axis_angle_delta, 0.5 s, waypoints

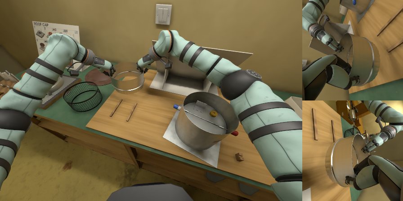R 672 3 138, 42 4 -91, -11 99 0, 0, tips 13 34 104, 17 42 105, 2 43 105. L 655 180 137, 42 4 -91, -10 99 0, 0, tips 13 -35 104, 17 -43 105, 4 -43 105. Base. Head -4 36. Camera 189 -4 446, 66 -5 -75, -6 -100 1

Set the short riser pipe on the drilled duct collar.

right position: -5.8 -6.5 12.1; rotation: -0.32 0.31 -0.90 0.1; gripper: 0.0; thumb: 0.6 3.6 -2.5; index: -0.3 -2.5 -1.6; middle: 0.2 -1.4 -0.9
left position: -5.8 -6.5 12.1; rotation: 0.21 0.36 0.91 0.1; gripper: 0.0; thumb: 0.5 -3.4 -2.3; index: -0.2 2.3 -1.5; middle: 0.0 1.4 -0.8
base: 0.0 0.0 0.0
